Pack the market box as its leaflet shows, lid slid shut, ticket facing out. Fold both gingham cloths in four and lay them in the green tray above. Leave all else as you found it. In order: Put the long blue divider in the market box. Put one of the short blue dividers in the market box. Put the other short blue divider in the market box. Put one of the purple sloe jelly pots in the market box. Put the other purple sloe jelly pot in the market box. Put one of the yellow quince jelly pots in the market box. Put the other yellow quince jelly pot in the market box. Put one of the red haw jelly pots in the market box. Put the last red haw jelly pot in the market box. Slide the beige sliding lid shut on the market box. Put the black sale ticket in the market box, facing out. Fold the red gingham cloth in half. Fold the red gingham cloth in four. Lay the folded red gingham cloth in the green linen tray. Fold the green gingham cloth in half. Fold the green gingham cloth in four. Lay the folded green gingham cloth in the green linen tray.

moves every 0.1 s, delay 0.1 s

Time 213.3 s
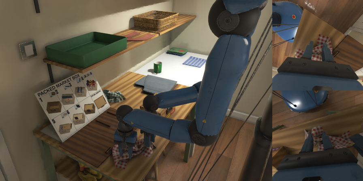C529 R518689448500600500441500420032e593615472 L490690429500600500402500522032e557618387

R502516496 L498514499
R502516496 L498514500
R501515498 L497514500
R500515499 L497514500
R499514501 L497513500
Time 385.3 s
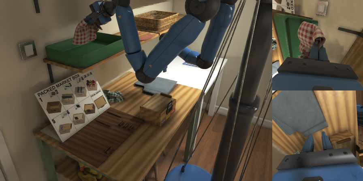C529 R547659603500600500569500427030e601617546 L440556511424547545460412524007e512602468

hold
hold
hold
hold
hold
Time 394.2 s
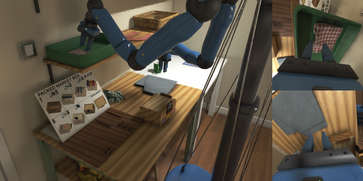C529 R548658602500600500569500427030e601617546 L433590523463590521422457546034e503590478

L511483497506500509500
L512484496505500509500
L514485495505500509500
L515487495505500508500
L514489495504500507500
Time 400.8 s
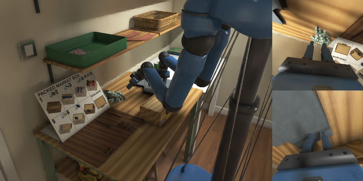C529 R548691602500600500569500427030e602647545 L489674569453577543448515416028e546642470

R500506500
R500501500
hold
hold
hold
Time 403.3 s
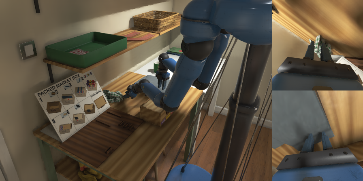C529 R548693602500600500569500427030e601651545 L481696580445564554465541416024e543645476

L496504504
L495505505
L494505505
L495505505500500500503
L496505506
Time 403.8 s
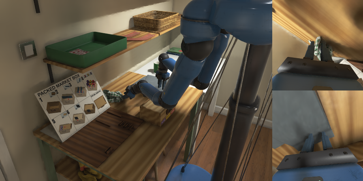C529 R548693602500600500569500427030e601651545 L479699583445564554465541416024e541643479

L496504507
L497503506
L497502506500500500490
L498503505
L498502505
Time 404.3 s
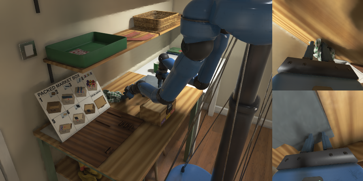C529 R548693602500600500569500427030e601651545 L477701586445564554465541416027e539640484

hold
hold
L500499500500500500494
hold
L500500500500500500494
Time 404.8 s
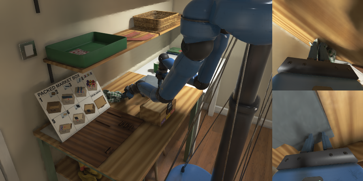C529 R548693602500600500569500427030e601651545 L476702587445564554465541416011e538639486

L500500500500500500494
L500500500500500500506
hold
hold
L500500499500500500495
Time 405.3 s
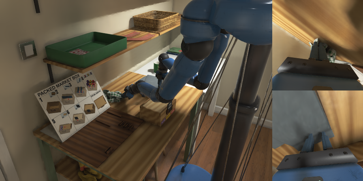C529 R548693602500600500569500427030e601651545 L476702587445564554465541416006e538639486

hold
hold
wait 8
L500499501500500500515
L500499501500500500509
L501499501
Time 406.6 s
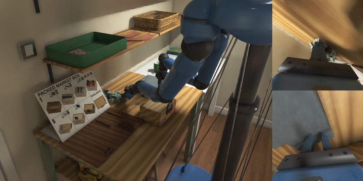C529 R548693602500600500569500427030e601651545 L476702587445564554465541416002e538639486

hold
L500499501
hold
L499500501
L497501502
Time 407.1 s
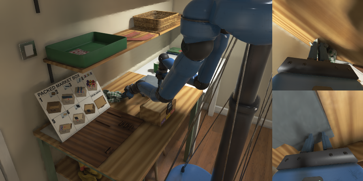C529 R548693602500600500569500427030e601651545 L476702588445564554465541416011e538639486

L496501503
L496501503500500500497
L497501502500500500506
L497500501500500500490
hold
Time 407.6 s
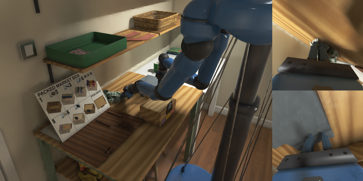C529 R548693602500600500569500427030e601651545 L474702589445564554465541416011e536637489

hold
L500501499
hold
hold
hold
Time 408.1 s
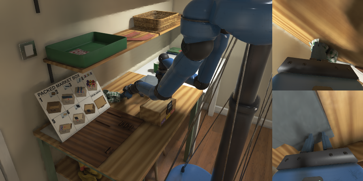C529 R548693602500600500569500427030e601651545 L474703589445564554465541416002e536637489

hold
L501497499499500500500
L501495499
L501492498498500499500
L501488496496500498500
L501486495496500497500
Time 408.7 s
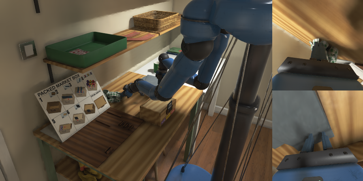C529 R548693602500600500569500427030e601651545 L474700588446566552465539415002e537637488

L502486495495500498500
L503487493493502499500
L504486492492504499500
L505485490491505499500
L506484489490507499500
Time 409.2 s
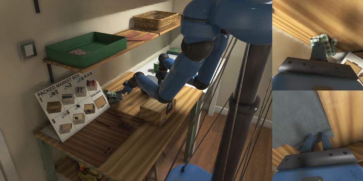C529 R548693602500600500569500427030e601651546 L476692585451574546463529412002e537639485

L506485488489508499500
L506486487489508499500
L506487487490508499500
L506488487490508499500
L507490487490509499500
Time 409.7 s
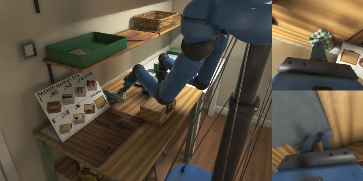C529 R548693602500600500569500427030e601651546 L480684578459583537450513415002e538640483

L508493486491510499500
L508495486492510499500
L508495485492511499500
L509495485491511498500
L509495485491510498500
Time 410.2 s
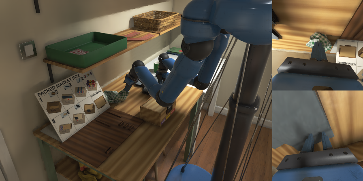C529 R548693602500600500569500427030e601651545 L484681570467590530434501425002e538641481

L508495486492510499500
L507496488493510499500
L505497490494507499500
L503498493496504500500
L502499497498502500500
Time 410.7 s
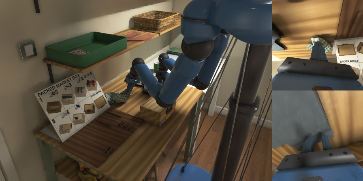C529 R548693602500600500569500427030e601651545 L488678563474594523422494437002e538642480

hold
hold
hold
R497499500500498500504 L500499498500501500500
R493499500500496500500 L502499497499501500500
R487498501501494501500 L503500494498502499500
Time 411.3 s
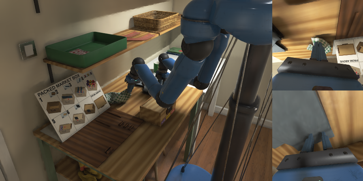C529 R547693602500600500570500428030e601651546 L488678562474594522421493439002e538642480

R483496502501492501503 L505500492498503498500
R480496501501490501500 L506500491498503498500
R479497501501489501500 L506500491497503499500
R479496502501488502500 L505500490497503499500
R479496502501488502500 L505500490497503498500
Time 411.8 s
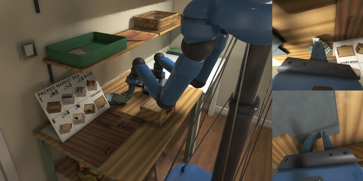C529 R538692603498600501580502441034e596650549 L491678558477595520418492443002e539643478

R478496501501489501500 L506500490497503498500
R477497500501489501500 L506500490497503499500
R475499500501489501500 L506501491498503499500
R473500499501489501500 L506500491498503498500
R473500498500489500504 L506500491497503498500
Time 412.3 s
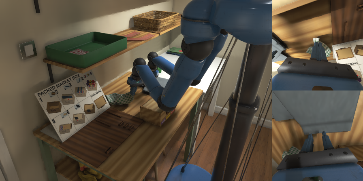C529 R523690603496600502592505462033e587647554 L495679553481597516415492449002e540645475

R471501497500488500500 L506500492497503498500
R471501497500488501500 L506501492498503498500
R472501498500489501500 L506501491498503498500
R471501498500489500504 L506500491497503498500
R471501497500489500497 L506500492497503498500
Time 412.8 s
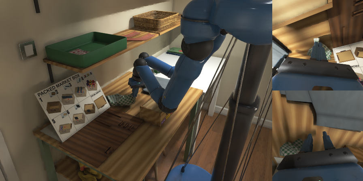C529 R509691602495600501598505481037e578643557 L498679548486598513412493453002e541646473

R473501497501489501500 L506500492498503498500
R476501498501490501500 L506500492498502499500
R482500498500493500500 L504500494498502499500
R488499499500495500500 L503500497
hold
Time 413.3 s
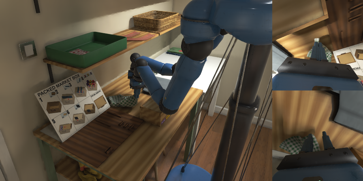C529 R495692600495600501600505500034e567637560 L501679544489599509409494458002e542646471

R499500500
hold
hold
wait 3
R501500501
hold
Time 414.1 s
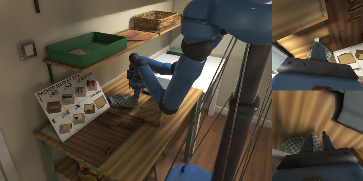C529 R494692600495600501600505502034e566636560 L501679544489599509409494458002e542646471

hold
R500499500
hold
R499501499
R499503497500498500500
R497506493500497500500
R495509490500496499500
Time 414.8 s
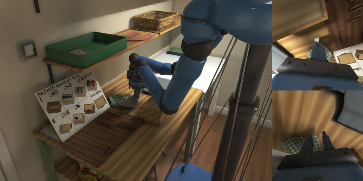C529 R493693600495600501600505504034e566636560 L501679544489599509409494458002e542646471

R494512487500494499500
R494513486500493499500
R494513487499494499500
R493512487499494499500
R495510489500495499500
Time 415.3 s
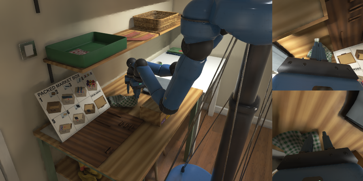C529 R490699593497600500599503514034e564635558 L501679544489599509409494458002e542646471

R497507492500497500500
R498504496500498500500
hold
hold
hold
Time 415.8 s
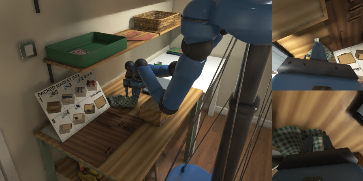C529 R489703590498600500598502520034e562635557 L501679544489599509409494458002e542646471

R501501500
R501502500
R500503499
R500504499
R500504500
R501504500
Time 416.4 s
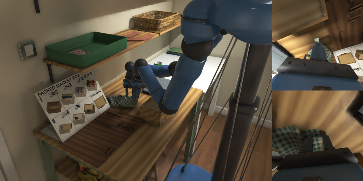C529 R489704589498600500598502520034e562635557 L501679544489599509409494458002e542646471

R501505500
R501505500500500500503
R500502500
R500501500
R500501500500500500491
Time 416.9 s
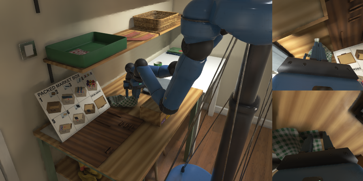C529 R489707590498600500598502520036e562634557 L501679544489599509409494458002e542646471

hold
hold
hold
hold
hold
R500501500500500500495
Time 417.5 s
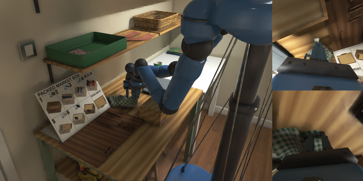C529 R489707590498600500598502520028e562634557 L501679544489599509409494458002e542646471

hold
R499501499500500500494
hold
R498502499500500500495
R498502499499500501500
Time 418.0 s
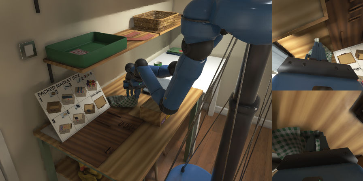C529 R488707589497600500598503520014e562634557 L501679544489599509409494458002e542646471

R498502499499500501495
R498501500
R497502500500500501496
R497502499
R498502499500500500495
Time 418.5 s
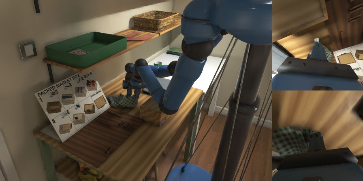C529 R487707589495600499598505520003e561634557 L501679544489599509409494458002e542646471

R498502499
R498502499500500501500
R498502499
R498502499
hold
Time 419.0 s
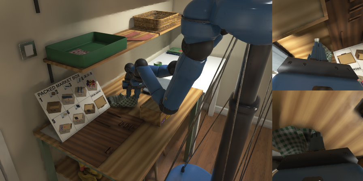C529 R486707589494600499598506520002e561634557 L501679544489599509409494458002e542646471

R499502499
R499502499
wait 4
R500500499
R500498499
R500494499
R500491500
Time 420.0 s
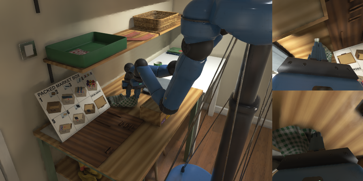C529 R485706589494600499598506520002e561634557 L501679544489599509409494458002e542646471

R501490500
R503489500500501500500
R506488501500502500500
R507488502500503500500
R508488502500504500500
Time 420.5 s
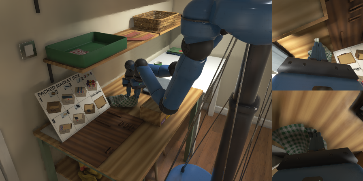C529 R487700589494600499598506518002e563635557 L501679544489599509409494458002e542646471

R508488502500503499500
R506491501500502499500
R504494501500502500500
R502497501
hold
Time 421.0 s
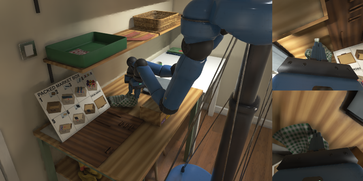C529 R490695590494600500599505513002e566637556 L501679544489599509409494458002e542646471

hold
hold
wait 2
R502497499501501500500 L500498499500501500500
R503495499501502501500 L499497498500503501500
R504493499501503502500 L498496497500505502500
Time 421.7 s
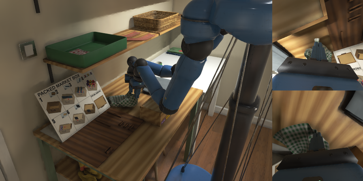C529 R491694590494600501599506512002e566638556 L501679544489599509409494459002e542646471

R506490499501504504500 L497494497500506503500
R508486498501505505500 L496492496500508504500
R509484498502506505500 L496491496500509504500
R509484498502506505500 L496491495500509504500
R509485498502506505500 L495491495500509504500
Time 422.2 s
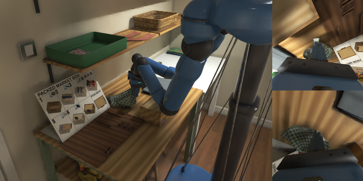C529 R494687589486599504599514503002e573642553 L499675542484598511405488472002e542647470

R509484498502507505500 L495491496500510504500
R509484498501507505500 L495490496499510505500
R509483498501506506500 L495489495499509505500
R509482498502506506500 L495488496500509505500
R509481497502507505500 L495487496500509506500
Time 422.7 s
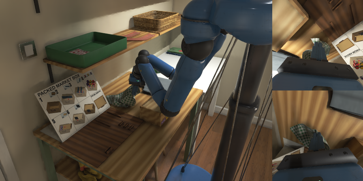C529 R499678588476597509597525492002e581646550 L496669539478597514403479490002e543648468

R509481496502507505500 L495486496500509507500
R510481495501507506500 L495485496500509507500
R510480495501507506500 L494484496499509507500
R510480495502507505500 L494484496499509507500
R510480495502507505500 L494484497500509507500
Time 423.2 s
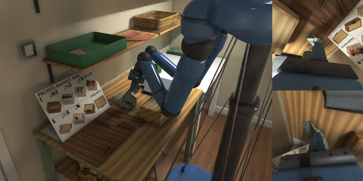C529 R505667586467593516591536480002e588649546 L493661537469593518406467508002e544648467

R509480496501507506500 L495485497500508507500
R508479496501506506500 L495484497500508507500
R508479495501506505500 L495484497500508507500
R506480495501506506500 L495484497499507507500
R504480496501505506500 L495483497499507507500
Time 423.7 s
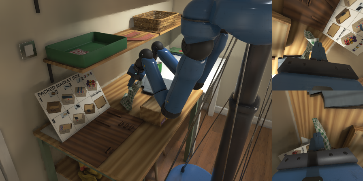C529 R510654583459588524583547469002e593650543 L490651535459588524414454523002e544648466

R504480496501504506500 L496483497500507507500
R503480495501504506500 L496483497500506507500
R503480495501504506500 L496483498500506507500
R503479495501504506500 L496483498499506508500
R503480496501504506500 L496484498499505507500
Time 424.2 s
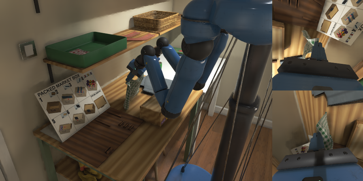C529 R512644581452583528575556464002e594651542 L488643534452583528424444533002e544649466

R502482497500503506500 L496485498500505506500
R501485497500503505500 L497487498500505505500
R501489497501502503500 L498491499500503504500
R501493498501501502500 L498495500500502503500
L499497500
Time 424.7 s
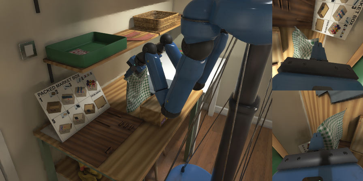C529 R513636579446578532568562461002e593651542 L486636533446578532432437539002e544648466

hold
hold
hold
hold
hold
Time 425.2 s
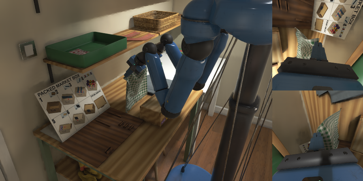C529 R513636579446578532567563461002e593651542 L486636533446578532433437540002e544648466

hold
R500499500 L501499500
R500495500e500496500 L501495500e500496500
R500488500e500489500 L500489500e500489500
R501482500e501483500 L500483500e500482500
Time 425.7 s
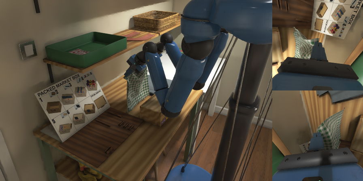C529 R513634579446578532567563461002e593650542 L486634533446578532433437540002e544648466

R501478499e499479501 L500477500e499479501
R500473499e495478502 L500473499e498478504
R500475500e496479501 L500476499e498479503
R500480500e500480500 L500480500e500480501
R500481500e501480500 L500481500e500480500
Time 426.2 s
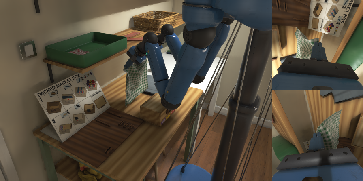C529 R513621579446578532567563461002e591639542 L486621533446578532433437540002e543637467

R500480500e501480500 L501480500e500480500
R500480500e501480500 L501480500e500480499
R500479500e500480500 L500479500e500480500
R500481500e501480500 L500481499e500480499
R500481500e501480500 L500481499e500480499
